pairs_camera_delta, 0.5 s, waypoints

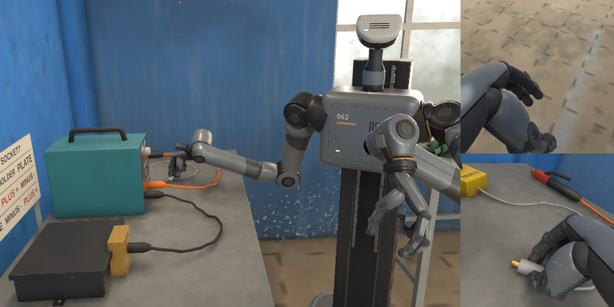R -227 95 1694, -31 93 19, -47 -32 82, 11, tips 16 34 122, 25 61 125, 6 62 124, -13 40 61. L 313 170 827, -53 85 7, -70 -48 53, 54, tips 17 -11 124, 27 -82 125, 6 -82 125, -13 -40 67. Base. Camera 631, -2 -95 -31

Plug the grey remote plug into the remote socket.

R: position x=-3 y=-33 z=-18 rotation rx=-3.1 ry=+2.0 rz=+0.5 grip=-11 thumb thumb_x=+8 thumb_y=+39 thumb_z=-21 index index_x=-2 index_y=-25 index_z=-11 middle middle_x=+0 middle_y=-22 middle_z=-11 ring ring_x=+0 ring_y=+1 ring_z=-4 | L: position x=-1 y=+0 z=+0 grip=+1 thumb thumb_x=-1 thumb_y=+0 thumb_z=+0 index index_x=+0 index_y=+0 index_z=+0 middle middle_x=+0 middle_y=+0 middle_z=+0 ring ring_x=+0 ring_y=+0 ring_z=+0 | base forward=+0 left=+0 turn_left=+0.0
